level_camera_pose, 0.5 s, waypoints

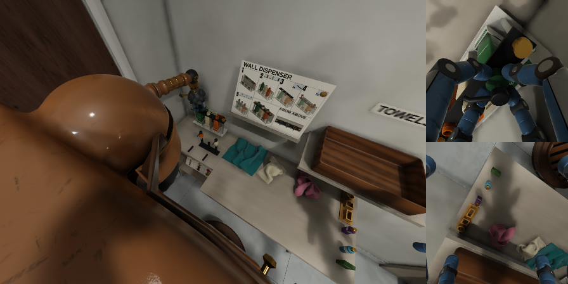R 641 477 -78, 0 100 0, -70 0 71, 195, tips 0 -110 179, 109 0 179, 0 109 179, -109 0 179. L -107 743 888, 9 99 13, -75 -2 66, 27, tips 0 23 178, 22 0 177, -1 -24 178, -24 0 179. Base. Head 45 53. Camera 945, 0 80 60, 100 0 0
R660619230500600500430500571195t500500500i500500500m500500500r500500500 L473686472509599513425498566027t500500500i500500500m500500500r500500500 B500500500 E500500

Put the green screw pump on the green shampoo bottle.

L473686472509599514505485599012t500491495i492501496m502513494r514499493
